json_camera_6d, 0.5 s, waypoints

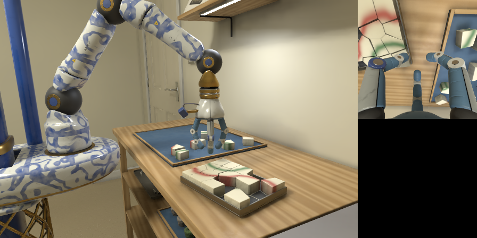R 95 84 769, 3 98 19, 7 -19 98, 41, tips 0 -28 146, 25 14 146, -24 14 146. Base. Camera 310, -4 -98 -19
{"arm": {"position": [0.095, 0.084, 0.769], "rotation": [-0.997, 0.016, 0.076, 0.071, -0.194, 0.978], "gripper": 0.041, "thumb": [0.000, -0.028, 0.146], "index": [0.025, 0.014, 0.146], "middle": [-0.024, 0.014, 0.146]}, "base": [0.000, 0.000, 0.000]}

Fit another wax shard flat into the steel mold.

{"arm": {"position": [0.014, 0.074, 0.878], "rotation": [-0.998, 0.029, 0.060, 0.053, -0.200, 0.978], "gripper": 0.046, "thumb": [0.000, -0.031, 0.147], "index": [0.027, 0.015, 0.146], "middle": [-0.027, 0.015, 0.146]}, "base": [0.000, 0.000, 0.000]}
